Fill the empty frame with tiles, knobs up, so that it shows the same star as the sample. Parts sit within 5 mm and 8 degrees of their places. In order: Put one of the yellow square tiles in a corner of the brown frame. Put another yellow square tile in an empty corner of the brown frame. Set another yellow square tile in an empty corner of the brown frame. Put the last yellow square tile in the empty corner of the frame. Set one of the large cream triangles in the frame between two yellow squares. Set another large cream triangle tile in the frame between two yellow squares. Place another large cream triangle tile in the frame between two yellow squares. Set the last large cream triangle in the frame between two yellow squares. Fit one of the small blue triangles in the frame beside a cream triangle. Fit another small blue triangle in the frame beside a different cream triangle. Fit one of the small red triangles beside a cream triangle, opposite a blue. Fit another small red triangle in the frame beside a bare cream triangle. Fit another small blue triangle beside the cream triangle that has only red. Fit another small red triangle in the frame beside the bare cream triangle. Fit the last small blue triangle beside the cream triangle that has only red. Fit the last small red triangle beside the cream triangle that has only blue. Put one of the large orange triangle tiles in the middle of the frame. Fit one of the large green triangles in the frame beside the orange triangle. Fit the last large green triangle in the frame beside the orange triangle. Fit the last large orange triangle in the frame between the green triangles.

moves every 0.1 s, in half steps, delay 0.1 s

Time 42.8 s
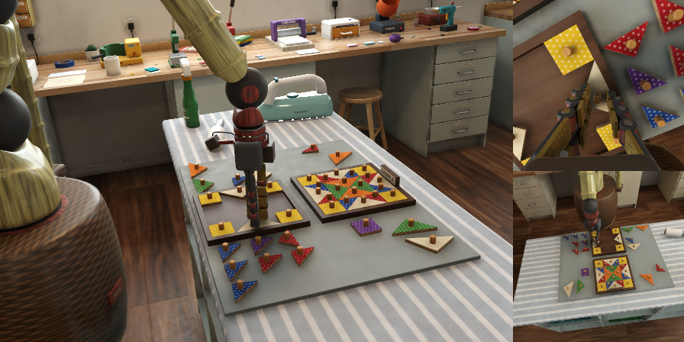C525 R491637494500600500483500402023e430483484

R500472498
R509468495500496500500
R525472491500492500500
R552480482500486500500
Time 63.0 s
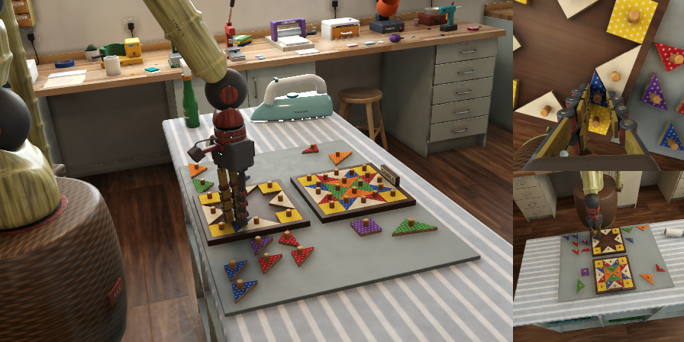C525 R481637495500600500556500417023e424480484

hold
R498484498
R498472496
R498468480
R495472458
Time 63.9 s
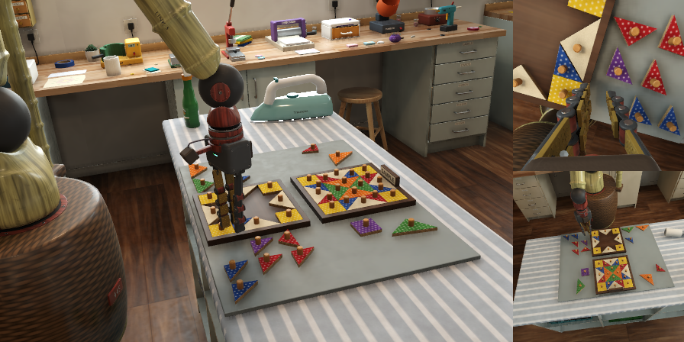C525 R481630475500600501556501417023e419477476

R492506404
R495506438
R496502470
R497500490
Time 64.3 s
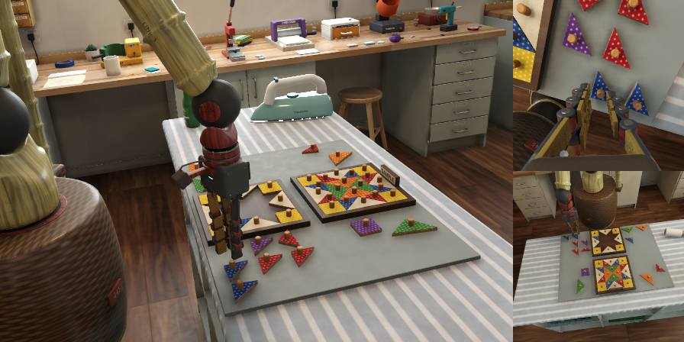C525 R480632456500600501557501418023e419477467

hold
hold
hold
hold
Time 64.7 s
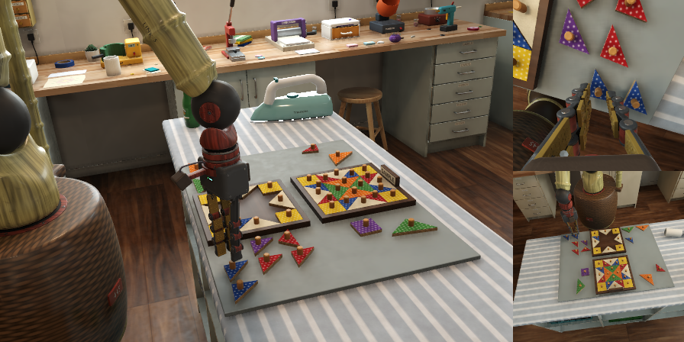C525 R480632456500600500557500418023e420478466

R500508498
R500518498
R498522498
R498520498500500500477
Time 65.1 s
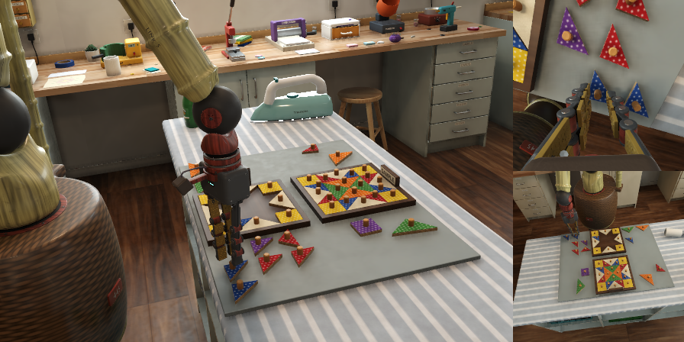C525 R480635456500600500557500418023e421479466

R498512498
R498504498
R498500498
hold
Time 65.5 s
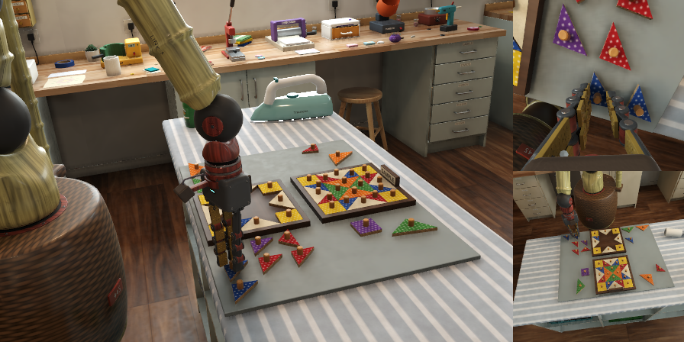C525 R480638456500600500557500418023e424481465

hold
hold
hold
hold
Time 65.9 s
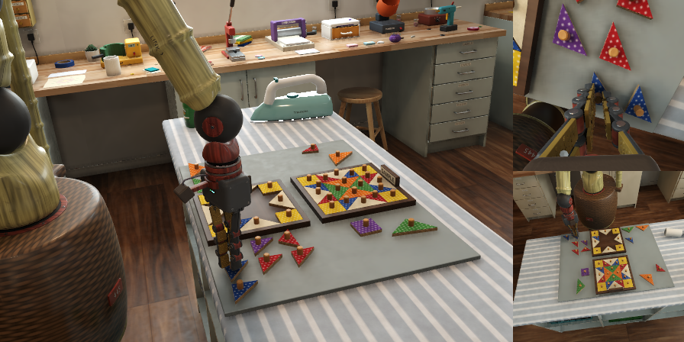C525 R480638456500600500557500418010e424481465

R498478498
R498460500500498500500
R501452508500492500500
R506458517500484500500
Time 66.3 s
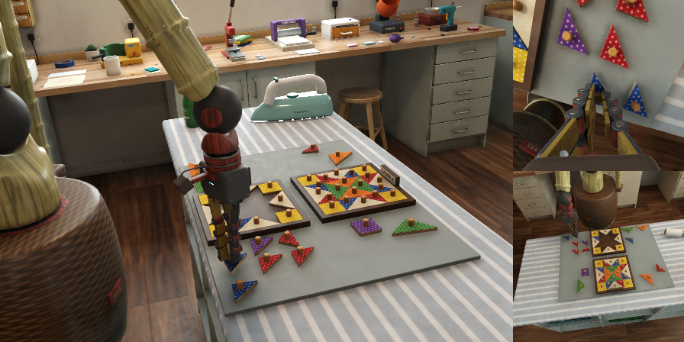C525 R480633456500600500558500419008e421479466

R514472535500472500500
R522484552500458500500
R528492567500446500500
R531494577502438500500
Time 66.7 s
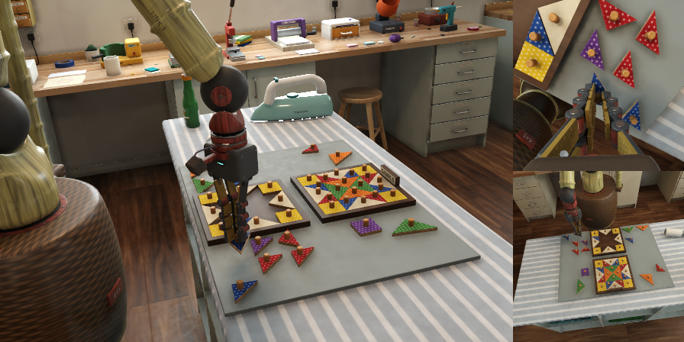C525 R484628465500600499577499436008e419476470

R532496579502436500500
R532498579502436500500
R532498579502436500500
R533498577502436500500
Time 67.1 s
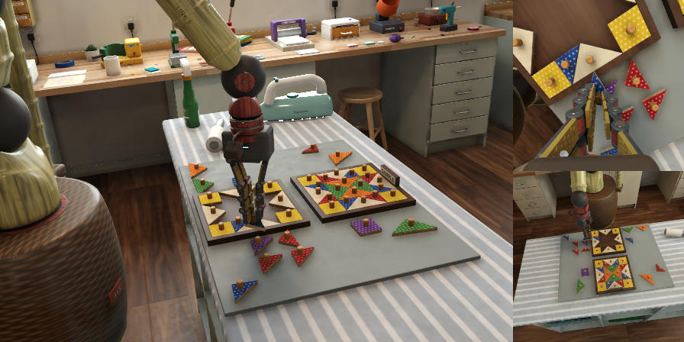C525 R492628483500600499598500479008e423478477

R533496577502436500500
R531498577502436500500
R528502569502442500500
R525504559502450500500
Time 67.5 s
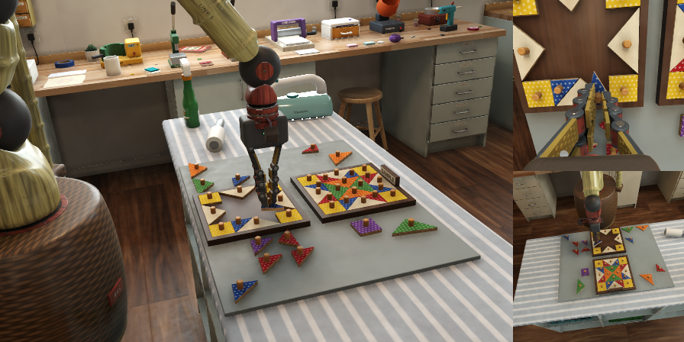C525 R499628501500600499596500528008e429481485

R517506542504464500500
R509506525502478500500
R503500510502490498500
R498498502
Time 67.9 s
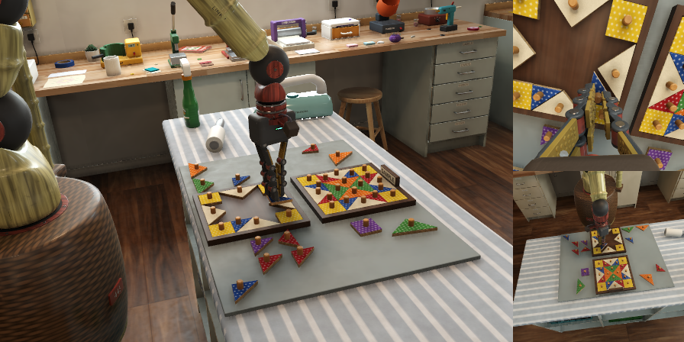C525 R503630509500600500587500550008e433484490

hold
R498496498500500500500
R500498498
R500508498
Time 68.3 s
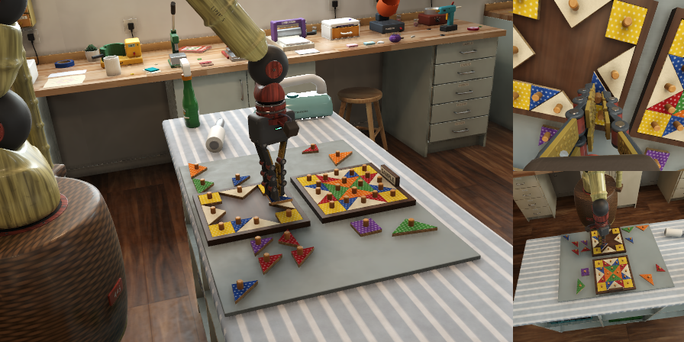C525 R503630509500600500586500550008e433484490

R498518498
R498522498500498500500
R498520498
R498514498
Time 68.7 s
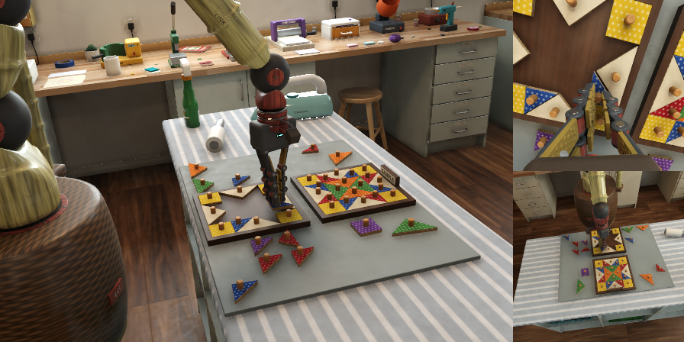C525 R503635509500600500586500551008e435486491

R500508498
R504502498
R506500499500500500515
R504498500
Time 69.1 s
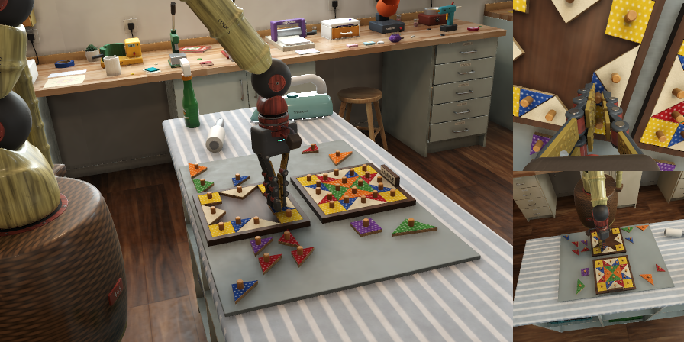C525 R504637509500600500586500551008e437488491

hold
R500498498
hold
hold
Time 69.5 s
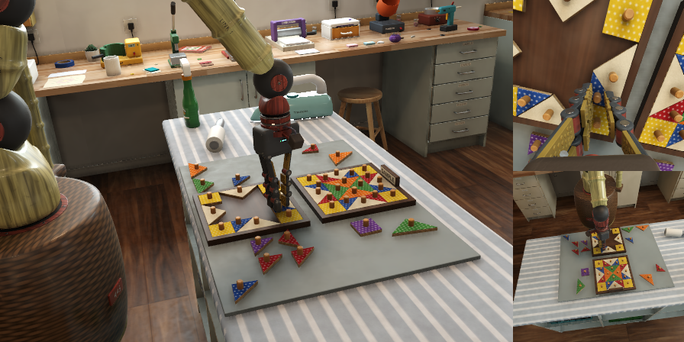C525 R505637509500600500586500551020e438488491

hold
hold
R498484498
R498472496
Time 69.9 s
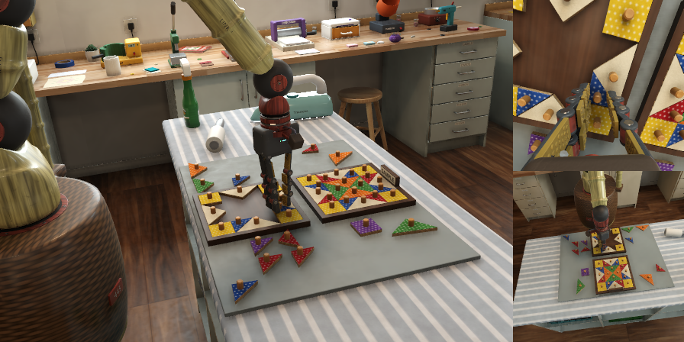C525 R505637509500600500586500551024e437488491

R499466488
R501472474
R508480453500498500500
R512488432500496500500
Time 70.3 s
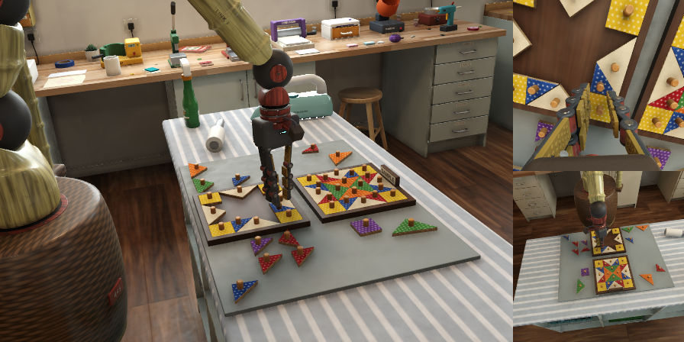C525 R505631506500600500586500551024e435485489

R514492414500496500500
R515494404500496500500
R516496399500496500500
R516500401500496500500
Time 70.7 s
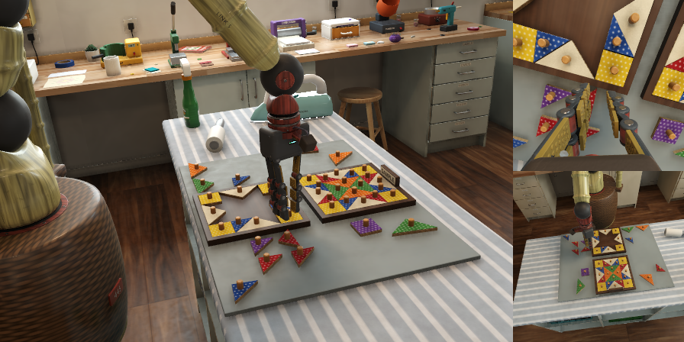C525 R509630486500600501584500554024e436485481

R514502412498496500500
R511504424498496500500
R507506445
R504506463498498498500
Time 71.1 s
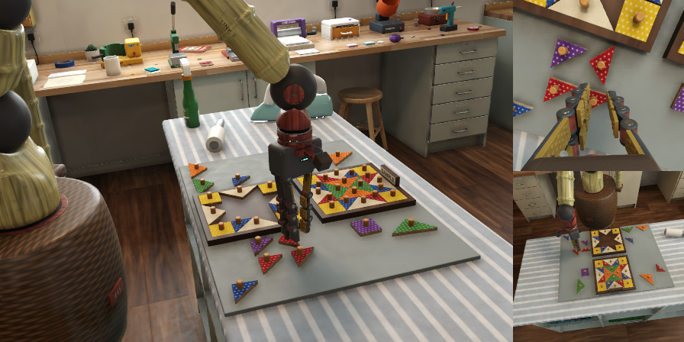C525 R513631468499600501583500556024e438487472

R500502482
hold
hold
R496508500
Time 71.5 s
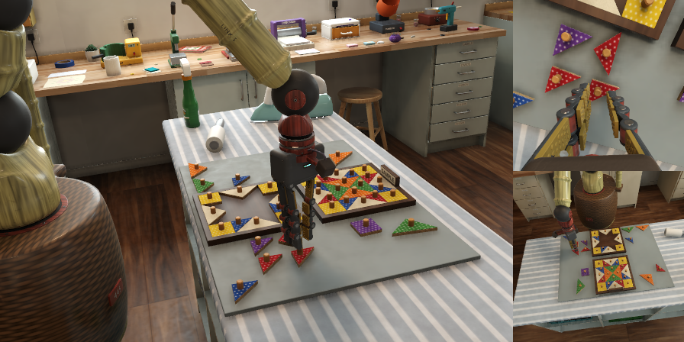C525 R513632465500600500582500557024e439487470

R496520498
R496524498
R498520498500500500476
R500512498
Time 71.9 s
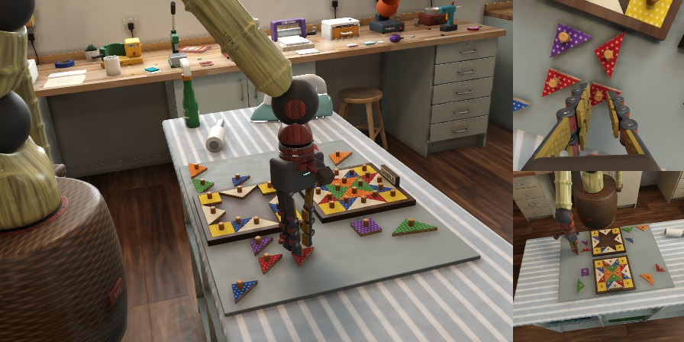C525 R513637465500600500582500557024e441489470

R498504498
hold
hold
hold
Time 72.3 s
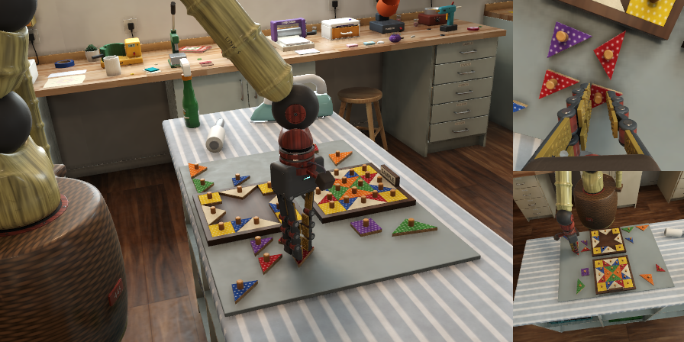C525 R513639465500600500582500557019e442491470

hold
hold
hold
R498478498
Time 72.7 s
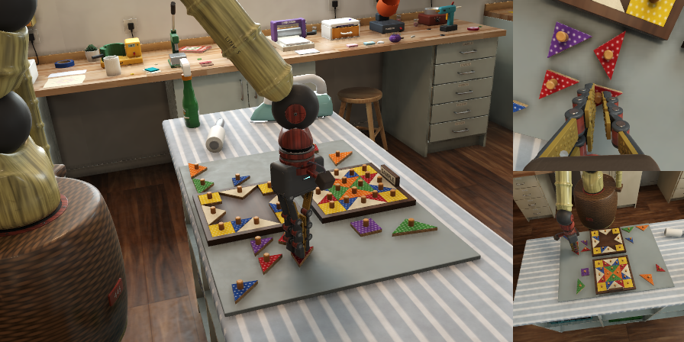C525 R513638465500600500582500557009e442491470

R498458500
R497450504502508500500
R491458511500516500500
R487472524500532500500
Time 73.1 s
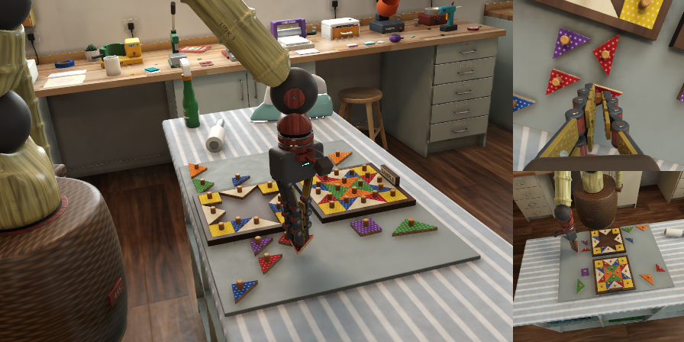C525 R512631466500600500584500554009e439487470

R484482536500548500500
R479492545500558500500
R478496549500566500500
R476496551502570500500
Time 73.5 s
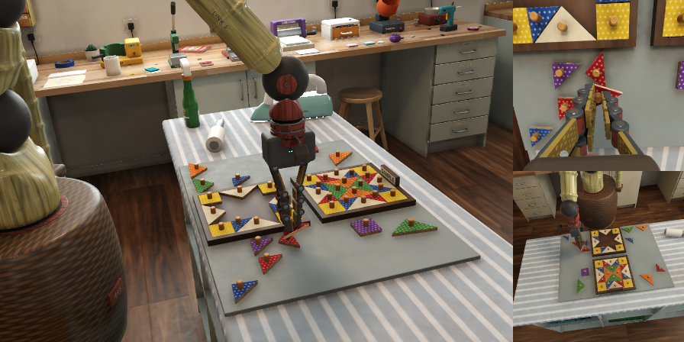C525 R509628475500600499598500519009e435484474

R476496553502570500500
R476496551500570500500
R478496551500570500500
R478498551502570500500
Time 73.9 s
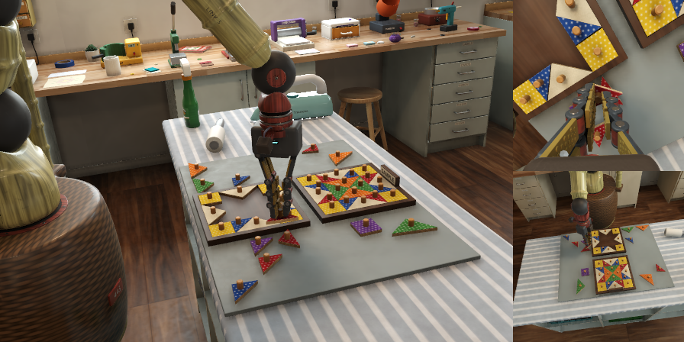C525 R504628486500600499594500466009e432482479

R476500551502570500500
R477502547502564500500
R480504539500554498500
R487506528500540500500
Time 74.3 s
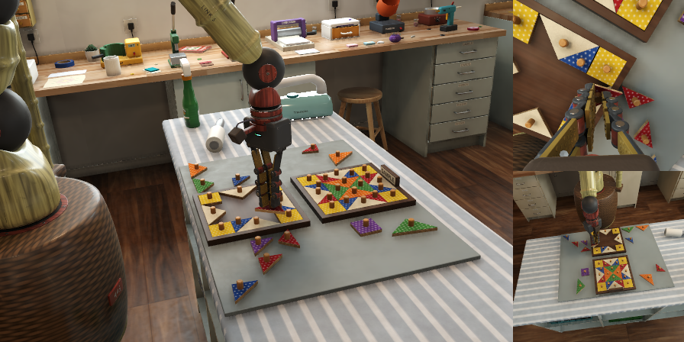C525 R500629497500600500566500425009e430482484

R490506517502526500500
R495502507502512500500
hold
hold
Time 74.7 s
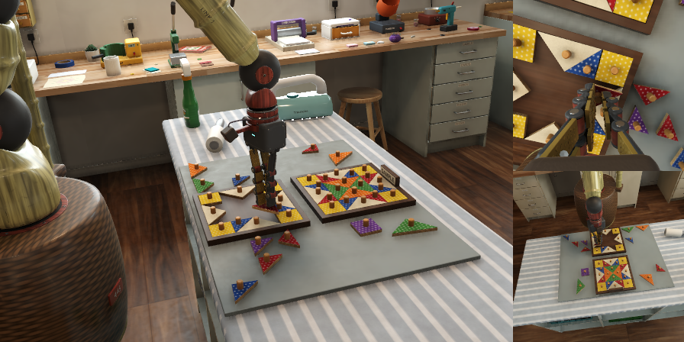C525 R498630501500600500553500415009e430482486

hold
R496508500500496500500
R496518500500494500500
R498524498500494500500
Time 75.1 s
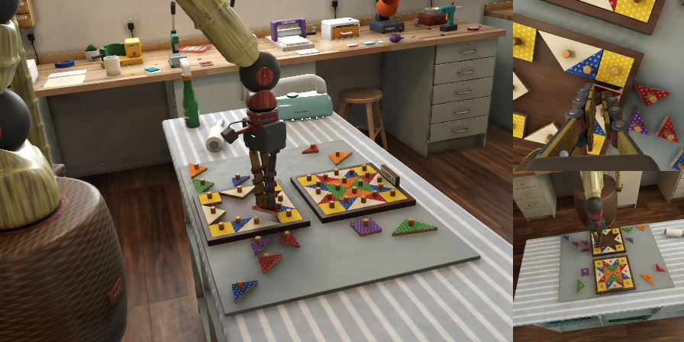C525 R498632501500600500555500416009e430483486

R500520498
R498514496
R500508496
R501502492
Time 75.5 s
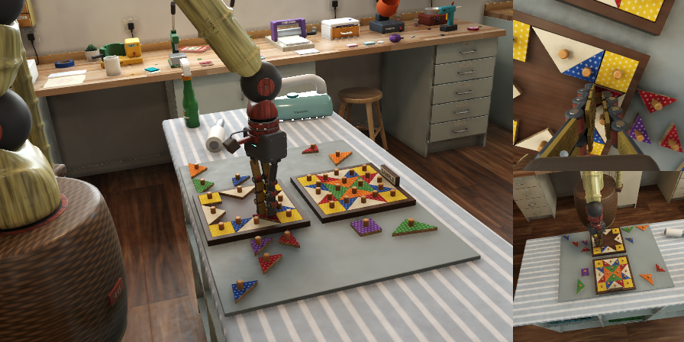C525 R498636501500600500556500417008e433485487

R503500492500500500514
R501498494
hold
hold
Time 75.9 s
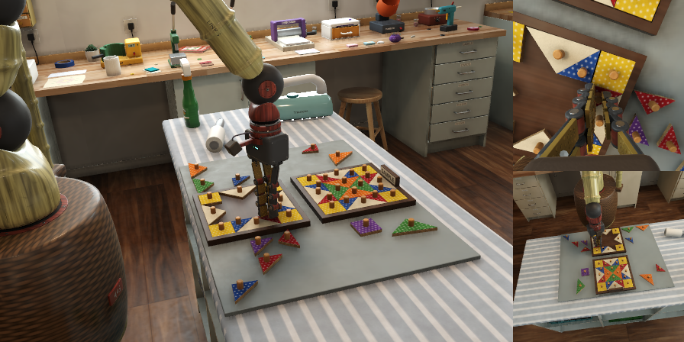C525 R499637500500600500556500417009e434486486

hold
hold
hold
hold
R498484498
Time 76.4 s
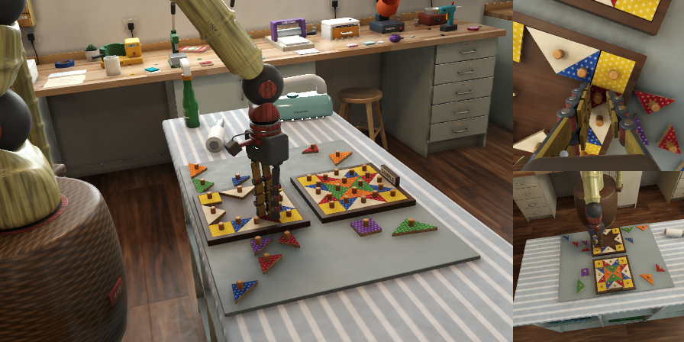C525 R499637500500600500556500417023e434486486

R499474492500498500500
R512472462500486500500
R526480430500474500500
R537490409502466500500
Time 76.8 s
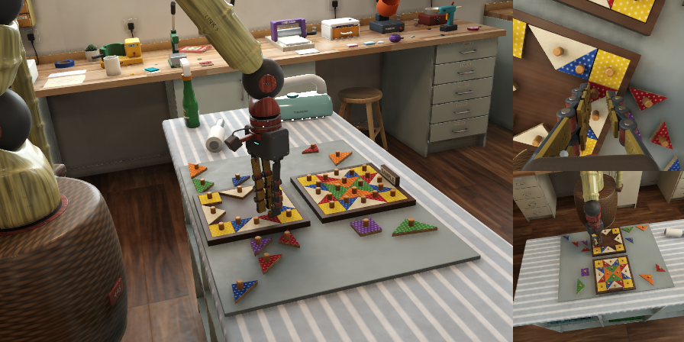C525 R500633497500600500560500420023e433484485

R535496407500466500500
R519496441500478500500
R502496482
R496496500
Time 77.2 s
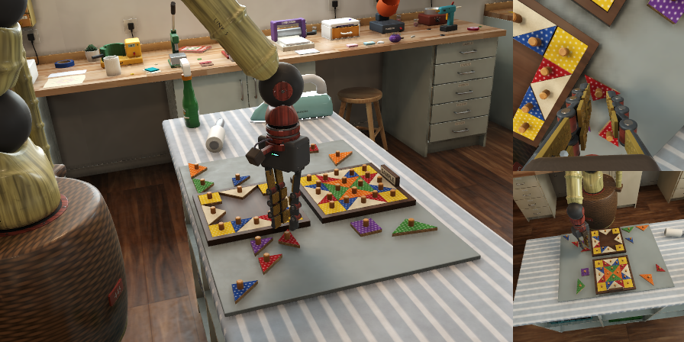C525 R507632479499600501576501435023e436485476

hold
R498500500
R498510498
R498518500
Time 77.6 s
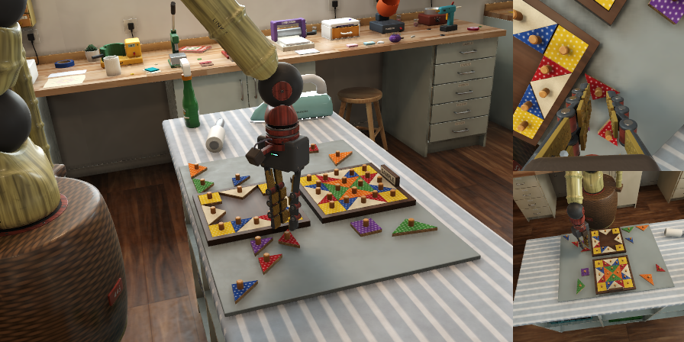C525 R507632480500600500576500435023e436485476

R498520500
R498518500500500498477
R498512498
R498504498
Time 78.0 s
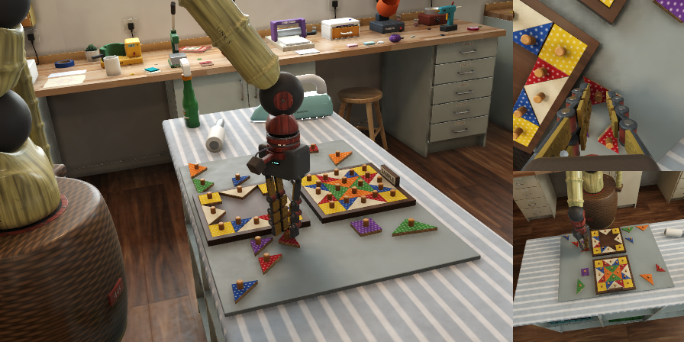C525 R507637480500600500576500435023e439488477

hold
hold
hold
hold
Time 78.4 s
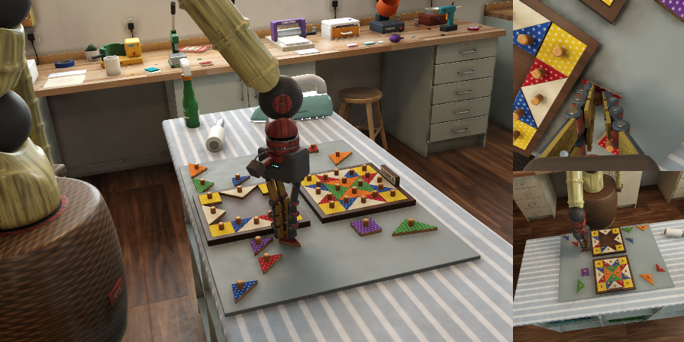C525 R507638480500600500576500435010e439488477

hold
hold
R496478498
R496460500500498500500
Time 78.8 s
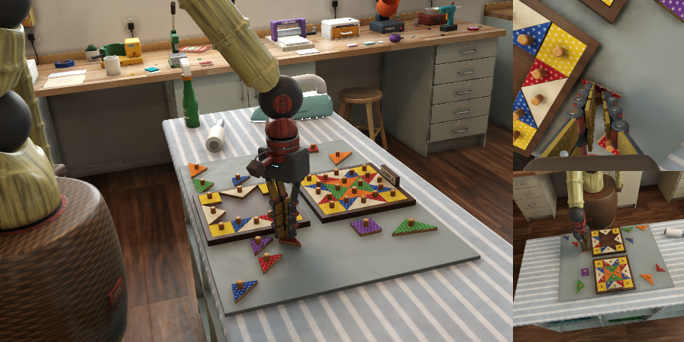C525 R507638480500600500576500435009e439488477

R489452509500494500500
R479458523500490500500
R463470547500482502500
R450482570500472502500
